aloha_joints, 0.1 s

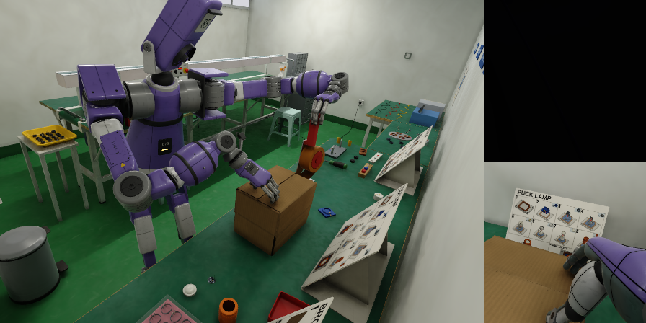R joints 74 4 -75 110 23 -81 85, 388 214 1012, -5 43 -90, 96 26 7, 73, tips 16 4 124, 21 91 126, 4 92 125, -11 92 121. L joints 110 98 -78 69 152 -102 -86, 316 491 1197, 21 -42 -88, -26 85 -47, 18, tips 8 -27 124, 18 -58 125, 5 -61 127, -12 -49 119. Torso joints 486. Base. Camera 956 -329 1522, -70 54 -46, 57 82 8
[1.913, 1.703, -1.358, 1.212, 2.650, -1.788, -1.506, 0.18, 0.008, -0.027, 0.124, 0.018, -0.058, 0.125, 0.005, -0.061, 0.127, -0.012, -0.049, 0.119, 1.292, 0.063, -1.314, 1.920, 0.398, -1.409, 1.482, 0.76, 0.016, 0.004, 0.124, 0.021, 0.091, 0.126, 0.004, 0.092, 0.125, -0.011, 0.092, 0.121, 0.486, 0.000, 0.000, 0.000]

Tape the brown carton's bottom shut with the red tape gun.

[1.916, 1.725, -1.424, 1.201, 2.755, -1.746, -1.523, 0.03, 0.016, -0.058, 0.113, 0.019, -0.040, 0.118, 0.005, -0.045, 0.118, -0.012, -0.049, 0.119, 1.291, 0.069, -1.327, 1.909, 0.408, -1.391, 1.490, 0.77, 0.015, 0.003, 0.124, 0.021, 0.091, 0.126, 0.004, 0.091, 0.125, -0.012, 0.092, 0.121, 0.487, 0.000, 0.000, 0.000]
